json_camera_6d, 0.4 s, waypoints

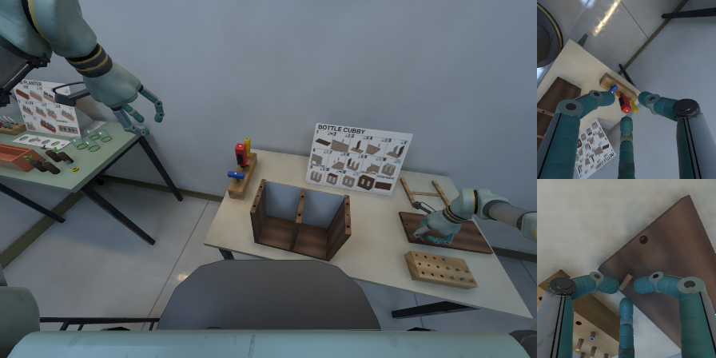R 620 224 718, 0 66 75, 98 -15 14, 22, tips 0 -19 132, 17 9 133, -17 10 133. L -322 -151 473, 0 39 92, -88 -44 19, 36, tips 0 26 147, 23 -13 147, -23 -13 147. Base. Head 0 49. Camera 729, 0 -66 -75
{"right": {"position": [0.620, 0.224, 0.718], "rotation": [-0.202, -0.739, 0.643, 0.979, -0.150, 0.135], "gripper": 0.022, "thumb": [0.000, -0.019, 0.132], "index": [0.017, 0.009, 0.133], "middle": [-0.017, 0.010, 0.133]}, "left": {"position": [-0.322, -0.151, 0.473], "rotation": [-0.483, 0.805, -0.344, -0.875, -0.444, 0.190], "gripper": 0.036, "thumb": [0.000, 0.026, 0.147], "index": [0.023, -0.013, 0.147], "middle": [-0.023, -0.013, 0.147]}, "base": [0.000, 0.000, 0.000], "head": [0.001, 0.851]}

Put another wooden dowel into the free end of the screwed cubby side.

{"right": {"position": [0.617, 0.223, 0.719], "rotation": [-0.202, -0.738, 0.644, 0.979, -0.150, 0.135], "gripper": 0.022, "thumb": [0.000, -0.019, 0.132], "index": [0.016, 0.010, 0.133], "middle": [-0.017, 0.009, 0.133]}, "left": {"position": [-0.322, -0.151, 0.473], "rotation": [-0.483, 0.805, -0.344, -0.876, -0.444, 0.191], "gripper": 0.037, "thumb": [0.000, 0.027, 0.147], "index": [0.023, -0.013, 0.147], "middle": [-0.022, -0.013, 0.147]}, "base": [0.000, 0.000, 0.000], "head": [0.002, 0.851]}
